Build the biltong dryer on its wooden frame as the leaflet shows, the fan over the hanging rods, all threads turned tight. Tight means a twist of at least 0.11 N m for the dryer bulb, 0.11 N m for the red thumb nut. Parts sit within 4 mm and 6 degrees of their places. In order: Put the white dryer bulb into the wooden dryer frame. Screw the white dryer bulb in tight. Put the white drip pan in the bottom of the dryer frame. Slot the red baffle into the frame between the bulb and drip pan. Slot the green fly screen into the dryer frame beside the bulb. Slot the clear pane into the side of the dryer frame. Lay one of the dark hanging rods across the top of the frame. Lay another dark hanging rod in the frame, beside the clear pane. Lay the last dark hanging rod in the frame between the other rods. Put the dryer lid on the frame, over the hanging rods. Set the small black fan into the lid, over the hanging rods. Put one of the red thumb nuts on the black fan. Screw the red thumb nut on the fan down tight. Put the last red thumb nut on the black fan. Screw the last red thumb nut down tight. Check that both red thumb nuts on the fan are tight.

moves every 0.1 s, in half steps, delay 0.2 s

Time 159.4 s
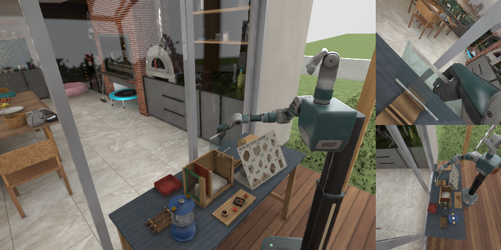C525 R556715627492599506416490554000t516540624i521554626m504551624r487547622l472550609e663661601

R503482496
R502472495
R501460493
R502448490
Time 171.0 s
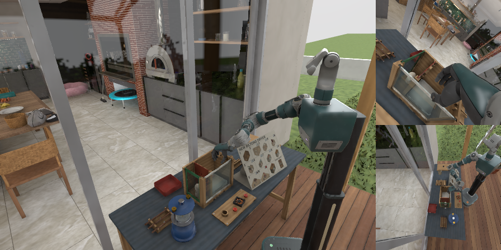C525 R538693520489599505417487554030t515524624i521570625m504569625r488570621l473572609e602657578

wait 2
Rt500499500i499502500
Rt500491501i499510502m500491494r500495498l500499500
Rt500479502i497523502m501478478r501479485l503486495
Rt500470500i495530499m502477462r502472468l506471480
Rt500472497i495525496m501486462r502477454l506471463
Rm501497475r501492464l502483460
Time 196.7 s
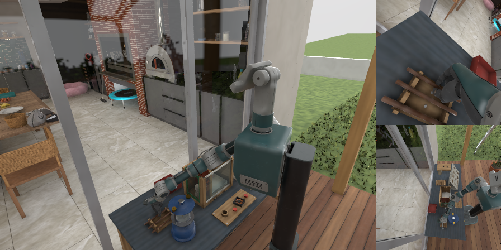C525 R444757479519596481435526571000t515538624i516560624m506545564r490542557l478541552e525668490

R502470499
R503474496
R501482497
hold
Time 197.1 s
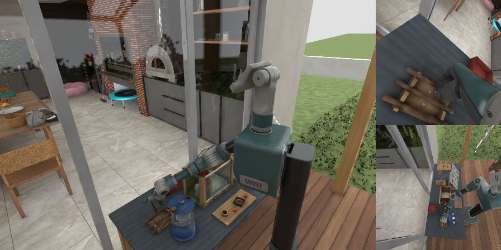C525 R444752479518597481435526572000t515538623i516560624m506545564r490542557l478541552e526667494

hold
hold
R502472499
R504442500503500501500
R506414504504500503500
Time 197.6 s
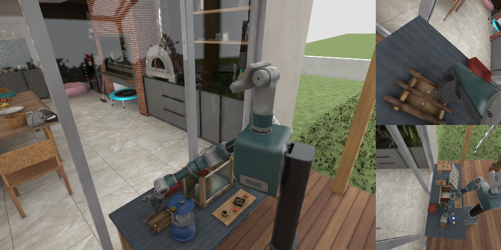C525 R444750479519596481435526571000t515538623i516560624m506545564r490542557l478541552e527667495

R513402504505500502500e510472555
R517392512506500504500e511466562
R526392516506500504500e515466562
R537396524506500504500e524468562
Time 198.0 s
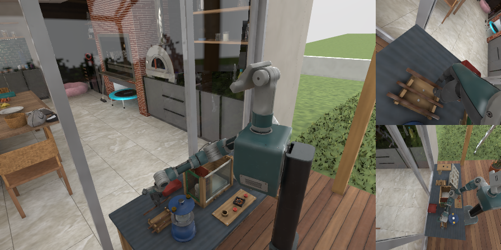C525 R446731481516598485435522573000t515538623i516560624m506545564r490542557l478541552e529662506

R545400531506500504500e531468561
R554410540505500502500e541470562
R562420547505500502500e549470565
R573434555506500504500e560472566
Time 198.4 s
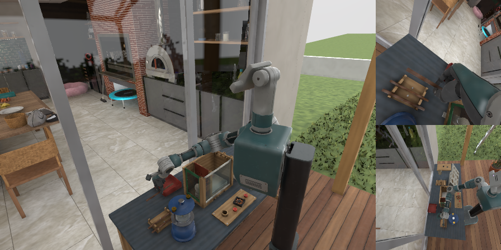C525 R453713487513598489434517573000t515538623i516560624m506545564r490542557l478541552e536655520

R579446559506500504500
R583462563507502501500
R584472565505500502500
R585480567505500502500
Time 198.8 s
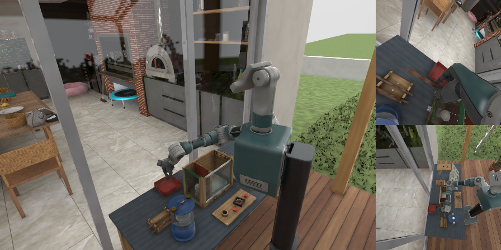C525 R467700499510599493434512574000t515538623i516560624m506545564r490542557l478541552e551651533

R588484568505500502500e602470547
R588488568506500504500e606464541
R588490568506500504500
R588492568508500503500
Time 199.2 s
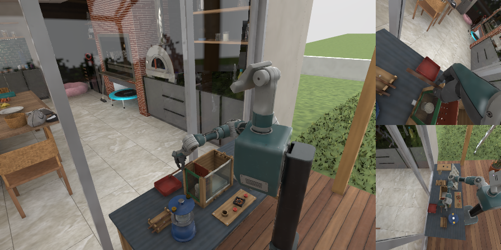C525 R487696515508600497434508575000t515538623i516560624m506545564r490542557l478541552e571645542

R588492568508500503500
R586496568509502504500
R586500568512502505500t501505499
R586510568515500508500
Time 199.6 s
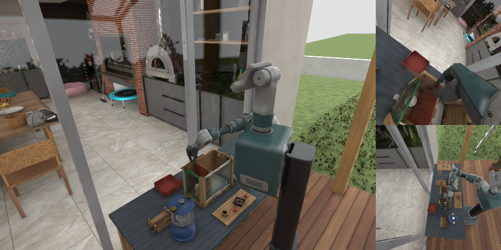C525 R503695528506600501434503575000t515538623i516560624m506545564r490542557l478541552e595638545

R583518566519500511500
R574524557522502513500
R561526545525502514500
R539524528522502513500
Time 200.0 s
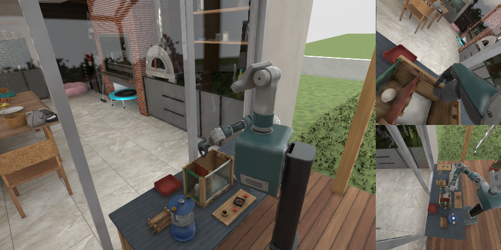C525 R520698543499599513435490575000t515539624i516560624m506545564r490542557l478541552e615629543

R519518511519500511500
R505508502
hold
hold
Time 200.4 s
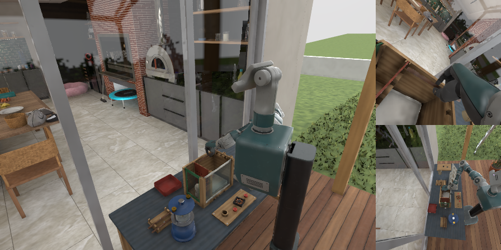C525 R526702549491596527437473573000t515539624i516560624m506545564r490542557l478541552e619627541

hold
R498506496501498502500
R496514496499496503500
R496518496
R496516497
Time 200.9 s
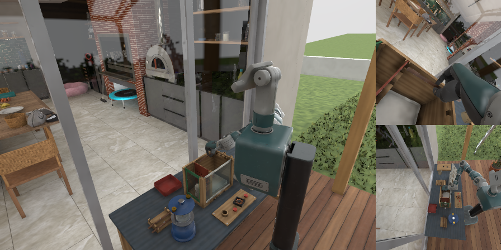C525 R526704549490596527436473572000t515539624i516560624m506545564r490542557l478541552e619628541

R496512496
R495508494
R496506493499498503500
R500510496497498504500
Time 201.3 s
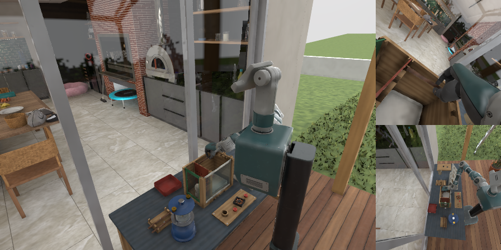C525 R525706549489596526436473572000t515539624i516560624m506545564r490542557l478541552e618630541

R504512498496500504500
R502512499496500504500
R502510499497500504500
R502510499497500504500
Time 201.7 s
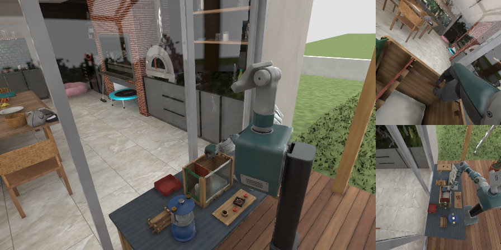C525 R525709548486596524436473572000t515539624i516560624m506545564r490542557l478541552e618630541

hold
hold
hold
hold
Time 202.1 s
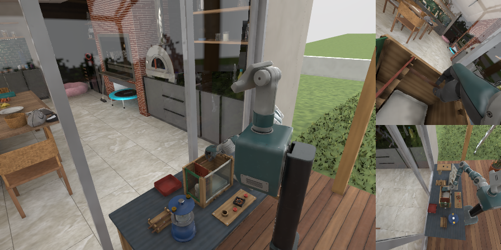C525 R525710549485596523437473572000t515539624i516560624m506545564r490542557l478541552e619630541

hold
R500498496
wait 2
Rt500502499i500498499
Rt501500500i500499500
Rt500499500i500501500
Rt500499500i500501500
hold
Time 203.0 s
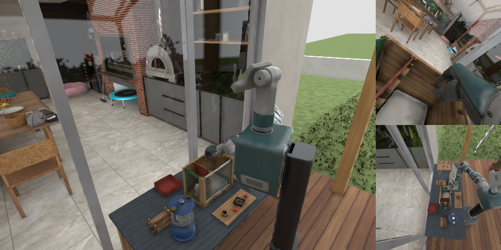C525 R525710548485596523437473572000t516538624i516561625m506545564r490542557l478541552e619630541

hold
hold
R503478492
R505458488t500499500i500501500
R500452482t500498500m500500501r500500501l500500501
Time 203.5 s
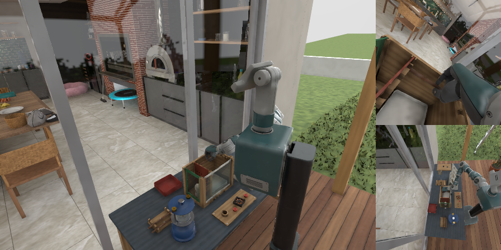C525 R525709548485596523436473572001t515537624i516562624m506545564r490542557l478541552e619630541

R491462478496500497500t500494500m500500502r500499504l500500502
R468472467493500495500i500500501m500497505l501498505e476504510
R446476460491500491500t500496501m500499504
R425478448490500489500t500498501i500500501r500500502l500500503
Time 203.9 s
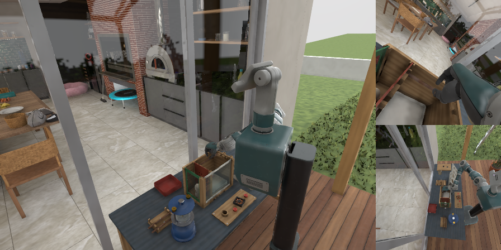C525 R523701544487597520436476573006t515533624i516563625m506544566r490541560l478541555e618628541

R416480440488500486500m500500502r500500502l500500502
R410482433487498487500m500500502
R410484433487498487500i499500500m500500502r500500502
R412490432487500488500m500500502r500500502l500499501e380538498
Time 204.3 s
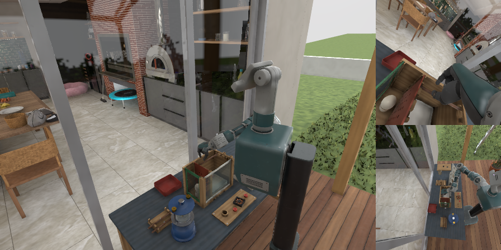C525 R507697533495599512434488574007t515531625i516563626m506543570r490541563l478540558e600638544

R411496431489500488500m500500502e379532492
R414504427490500489500m500500502r500500502e382532479
R416510423491500491500m500500502r500499501e388532469
R418516423492500493500
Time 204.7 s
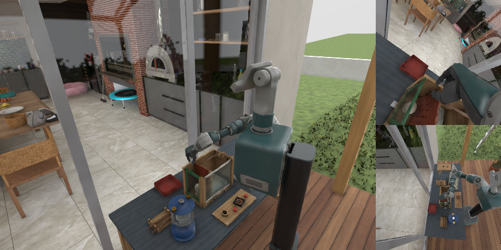C525 R491696520503600505433498575008t515531625i515563626m506543572r490541565l478539559e575646542

R421520423492498493500m500501502
R423524423493498495500
R426530421495500494500e409522445
R429538422496500496500e414520440
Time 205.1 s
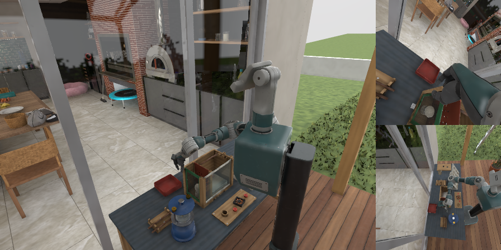C525 R473701503509600498433508574008t515531625i515563626m507544574r490540566l478539559e554652533

R430544423496500496500
R435554430493500495500
R440566434491500491500
R449578443488500490500
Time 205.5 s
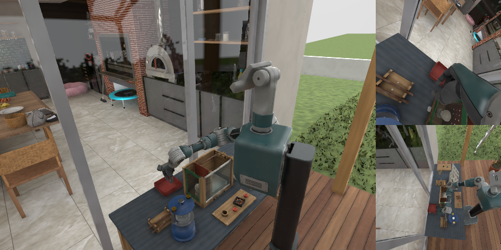C525 R458710488514599494434513574008t515531625i515563626m507544575r490540566l478539559e538657520

R455588451488500490500
R464598464488500490500e464520433
R470602472487498488500
R480600483487498488500
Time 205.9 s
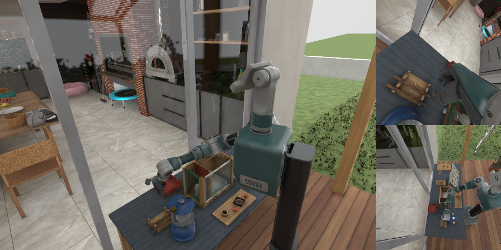C525 R450725478521597487435523572008t515531625i515563626m507544575r490540566l478539559e529662505

R489594488487500488500e474512439
R496578496491500491500e473500451
R497558499495500494500e478496457
R498530501
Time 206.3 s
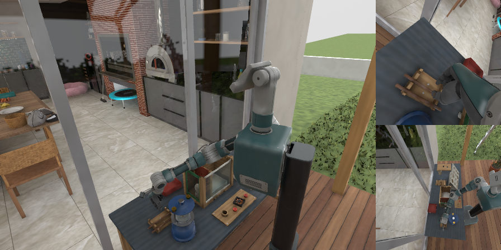C525 R446744474530593479437536569008t515531625i515563626m507544575r490540566l478539559e523664493

R501510497
hold
hold
hold
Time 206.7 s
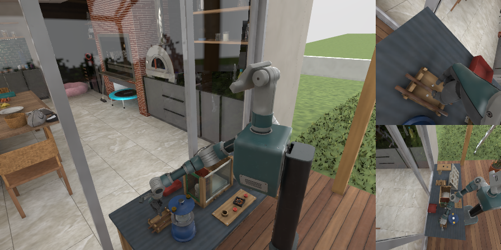C525 R446750474531592477438538569008t515531625i515563626m507544575r490540566l478539559e522664490

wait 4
R504500500
hold
hold
R501498497
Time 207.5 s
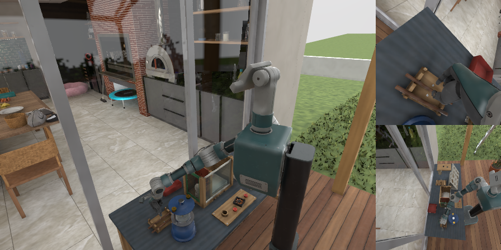C525 R446750474531592477438538569008t515531625i515563626m507544575r490540566l478539559e522664490

R503500496t500501500i500499500
R511512495500498500500
R519526493
R520532490
R513528491
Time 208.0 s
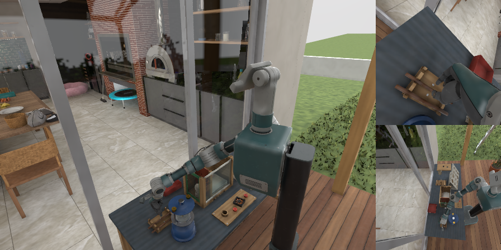C525 R448753474532592478437538568007t515531625i515563626m507544575r490540566l478539559e523665490

R508518494
hold
hold
Rt500504500i501496500
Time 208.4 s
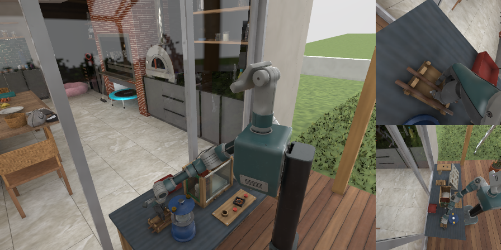C525 R450757473531592478437538568006t515532625i515562626m507544575r490540566l478539559e524667488

Rt500506500i501494500
Ri501494500
Rt500506500i501494500
Rt500504499i500496499m500500499
Rt500508497i501492497m500500497r500501498l501501498
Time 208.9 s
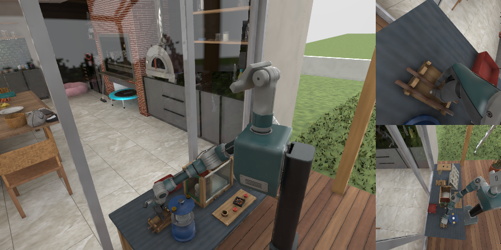C525 R450757473531592478437538568000t515536625i516558626m507544575r490540566l478539559e524667488

Rr500500497
Rt501510497i502490497m500500497l501501497
Rm500500497r500500497
Rm500500497r500500497l500500498
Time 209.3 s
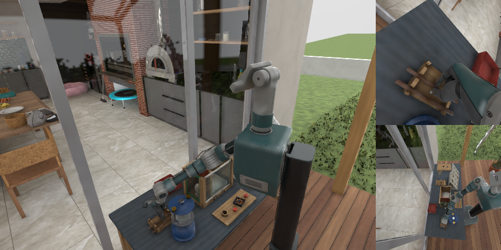C525 R450757473531592478437538568000t515537625i516557626m507544572r490540563l479540557e524667488

hold
R501496497m500500497r500500497l500500498
R501482497
R502466499
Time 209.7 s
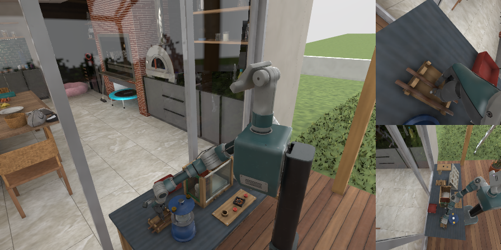C525 R450757473531592478437538568000t515537625i516557626m507544569r490540561l479540555e524667488

R504452498m500500497r499501499l500501498
R504444500
R507428501503500501500e505478545
R509412504r500501499e504472552
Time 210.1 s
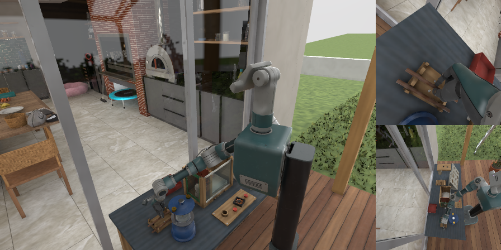C525 R450748473531592478437538568000t515537625i517557626m507544565r490541558l478541552e525665495

R515400508504500503500e509468558
R522394512504500503500
R532394520505500502500
R539398525504500500500
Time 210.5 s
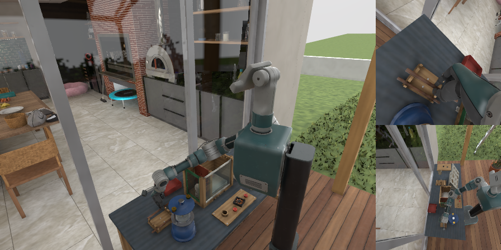C525 R453729475529594480437534569000t515537625i517557626m507544564r490542558l478541552e528659507

R550406533504500500500
R559416537e540468565
R568428546504500500500
R575438552
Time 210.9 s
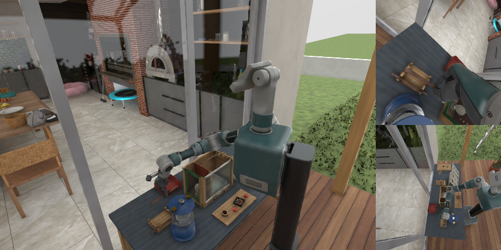C525 R462710482528594483436532570000t515537625i517557626m507544564r490542557l478541552e535654519

R582450555503500501500
R585460558503498501500
R588470559e587476557
R589476560504500498500e592472554
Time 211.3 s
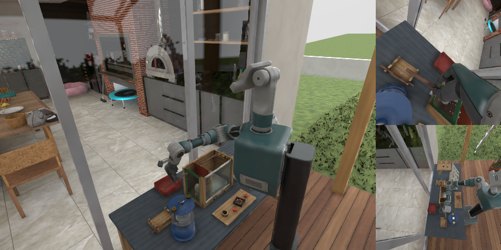C525 R476700492527595485436529571000t515537625i517557626m507544564r490542557l478541552e549649532

R589480560
R591484560503500501500
R592486561503500501500
R592488561504500500500
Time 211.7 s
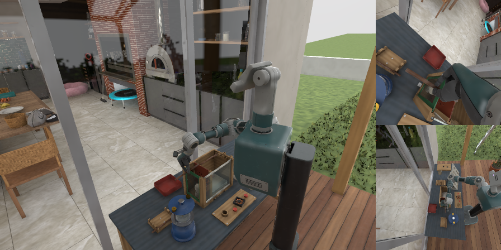C525 R494695505527595486436528571000t515537625i517557626m507544564r490542557l478541552e569644542

R590490562504500500500
R589494560505500502500
R589502560506500504500
R588510559508500503500
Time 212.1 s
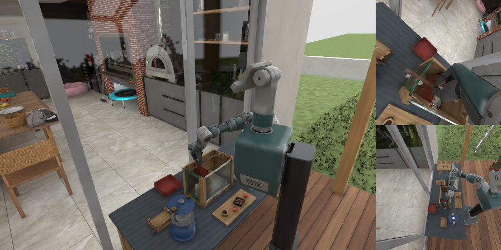C525 R512693518526596489435526572000t515537625i517557626m507544564r490542557l478541552e593637546

R584520556508500503500t502509498r500501500
R577528551511500504500
R560528539511500504500
R542524526509500504500
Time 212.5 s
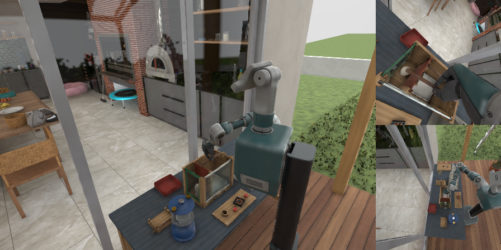C525 R532697532523597495435519573000t516537625i517557626m507544564r490542558l478541552e614627543

R522514512
R508504503503500501500
hold
hold
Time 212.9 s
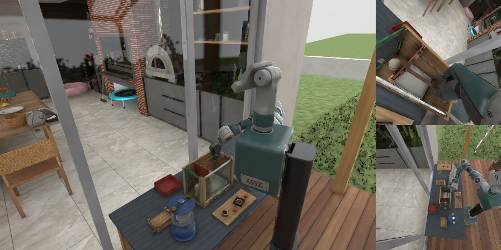C525 R538700536521598499434515574000t516537625i517557626m507544564r490543558l478541552e620623541

hold
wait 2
R498500496
hold
hold
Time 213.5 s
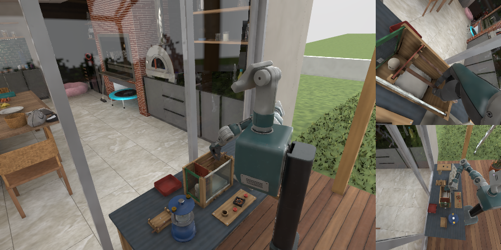C525 R537700536521598499434515574000t516537625i517557626m507544564r490543558l478541552e620623541

hold
R499508498499502503500
R499516498499504503500
R499520498
R501518497
